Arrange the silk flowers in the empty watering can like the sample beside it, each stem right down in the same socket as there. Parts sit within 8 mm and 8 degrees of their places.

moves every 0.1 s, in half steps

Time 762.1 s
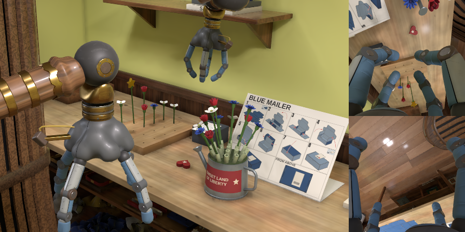C520 R466624461500600500549500587196t500390679i609500679m500609679r391500679e375573413 L526616681489599503480501402052t500535679i535500679m500464679r464500679e537530577

L429510587500502498500e525518587
L429510587500502498500e521518590
L430510585502502498500e514522595
L428510585502502498500e510524594
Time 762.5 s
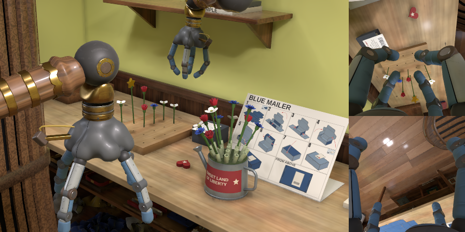C520 R466624462500600500549500587196t500390679i609500679m500609679r391500679e375572413 L511618700491600502479500402052t500535679i535500679m500464679r464500679e542534600

L430510585500502498500e505524599
L430512585500502498500e500522602
L428514585502502498500e494518604
L428514583502502498500e489518601
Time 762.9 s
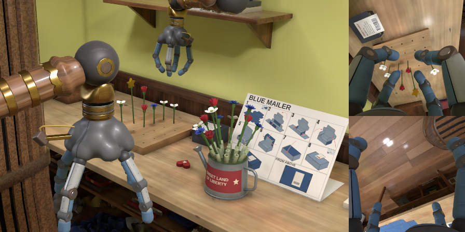C520 R466624462500600500549500587196t500390679i609500679m500609679r391500679e375572413 L496621719493600502477500403052t500535679i535500679m500464679r464500679e542538624

L428512583500502498500e483518602
L428514583500502498500e477518601
L430514583502502498500e470516599
L430516583502502498500e465516595
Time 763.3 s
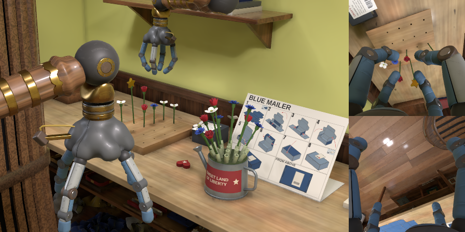C520 R466624462500600500549500587196t500390679i609500679m500609679r391500679e375572413 L481625738494600501475500403052t500535679i535500679m500464679r464500679e536542649

L429518581502502498500e459516595
L429518581502502498500e454516592
L433520578502502498500e453514584
L439522568502502498500e452514574
